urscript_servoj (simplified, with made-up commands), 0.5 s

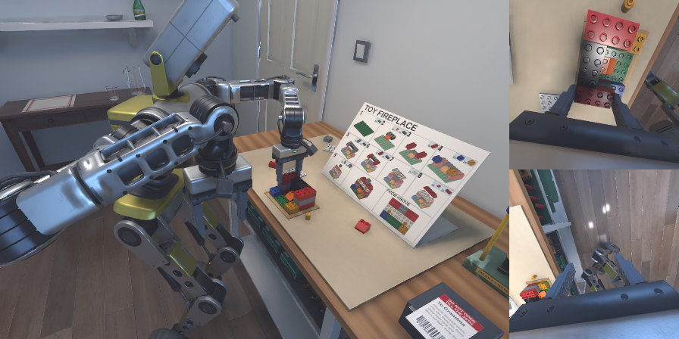R joints 149 81 -122 128 114 -105 98, 290 -321 223, 0 0 -100, -77 -64 0, 73. L joints 90 34 -92 114 -91 88 30, 379 93 77, 0 0 -100, -77 -64 0, 63. Torso joints 344. Base. Camera 442 -704 588, -19 83 -52, 97 23 1
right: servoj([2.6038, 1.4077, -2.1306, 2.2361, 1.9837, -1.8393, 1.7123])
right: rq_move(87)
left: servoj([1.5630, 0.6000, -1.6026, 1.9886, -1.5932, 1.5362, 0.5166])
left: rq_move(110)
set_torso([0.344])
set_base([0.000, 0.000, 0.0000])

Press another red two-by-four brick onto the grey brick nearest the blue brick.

right: servoj([2.6016, 1.4040, -2.1317, 2.2323, 1.9835, -1.8371, 1.7106])
left: servoj([1.5466, 0.5955, -1.6133, 1.9782, -1.6119, 1.5251, 0.5113])
left: rq_move(140)
